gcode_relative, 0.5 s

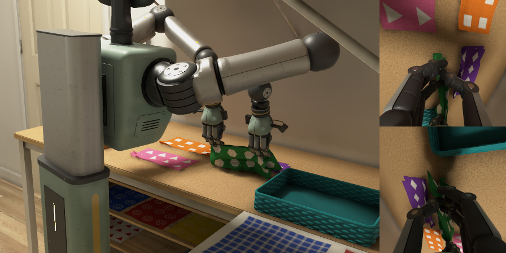R 495 -192 883, 25 4 -97, -95 -15 -26, 0, tips 0 -7 145, 23 -2 144, 0 10 148, -23 -1 145. L 462 -7 882, 25 5 -97, 96 15 25, 0, tips 0 2 141, 23 0 143, 0 -12 148, -23 1 143. Base. Camera -648 -1022 1373, 66 69 -28, 73 -69 3

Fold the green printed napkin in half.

T1 G91 G1 X-25.0 Y-3.8 Z-18.6 A-0.1 B-1.4 C0.0 S0.0
T2 G91 G1 X-24.5 Y-3.7 Z-19.0 A0.1 B-1.7 C0.0 S0.0
